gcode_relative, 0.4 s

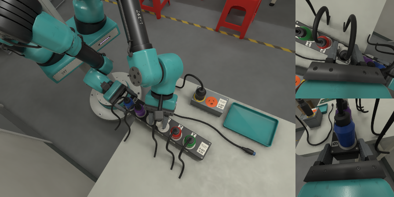R 582 -36 46, 95 19 -25, 20 -98 0, 70. L 755 -18 131, 29 -53 -79, -87 -49 1, 37. Camera 904 -97 671, -40 19 -90, 68 72 -15

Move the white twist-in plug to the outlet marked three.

T1 G91 G1 X0.1 Y0.0 Z0.0 A0.0 B0.0 C0.0 S56.0
T2 G91 G1 X9.6 Y1.3 Z-8.0 A0.0 B0.0 C0.0 S26.8
